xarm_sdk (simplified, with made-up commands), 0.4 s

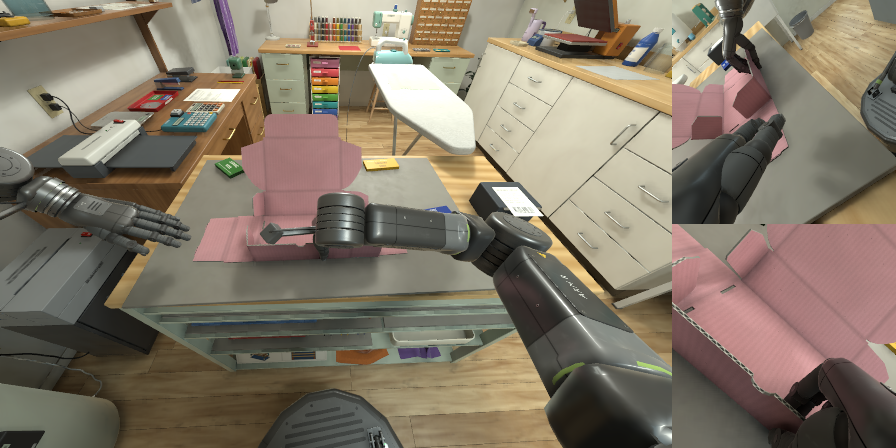R 455 -41 29, -8 0 -100, 100 1 -8, 0, tips 16 41 123, 20 53 125, 5 52 124, -13 50 121, -28 51 109. L 509 359 50, 0 -4 -100, 9 100 -4, 30, tips 55 -104 75, 27 -143 97, 4 -154 102, -18 -145 97, -40 -121 88. Base. Head -9 39. Camera 155 -12 467, 66 -12 -74, -16 -99 3
right.set_servo_cartesian([455.2, -41.4, 29.3, -175.3, -0.1, 90.7])
right.set_gripper_position(0)
right.move_thumb(16.0, 40.5, 122.6)
right.move_index(20.4, 52.8, 124.5)
right.move_middle(4.8, 51.8, 123.8)
right.move_ring(-12.8, 49.5, 121.0)
right.move_little(-27.9, 51.4, 108.8)
left.set_servo_cartesian([509.1, 359.1, 50.5, -177.5, 0.2, 174.9])
left.set_gripper_position(262)
left.move_thumb(55.4, -103.8, 74.5)
left.move_index(26.5, -143.3, 96.7)
left.move_middle(4.4, -153.5, 102.2)
left.move_ring(-17.9, -145.0, 97.1)
left.move_little(-39.6, -120.8, 88.0)
base.move(0.0, 0.0, 0.0)
head.move(-9.1, 38.8)

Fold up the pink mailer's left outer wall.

right.set_servo_cartesian([454.3, -42.2, 22.5, -174.8, 0.2, 90.6])
right.move_thumb(19.3, 75.5, 102.7)
right.move_index(19.4, 32.1, 113.8)
right.move_middle(4.7, 44.3, 119.8)
right.move_ring(-11.5, 44.2, 118.9)
right.move_little(-27.7, 51.9, 108.8)
left.set_servo_cartesian([509.2, 393.0, -5.2, -174.4, 0.0, 175.4])
left.set_gripper_position(263)
left.move_thumb(55.2, -104.3, 74.0)
left.move_index(26.4, -143.2, 96.9)
left.move_middle(4.4, -153.5, 102.4)
left.move_ring(-18.2, -145.2, 96.9)
left.move_little(-40.2, -123.0, 84.8)
base.move(0.0, 0.1, 0.0)
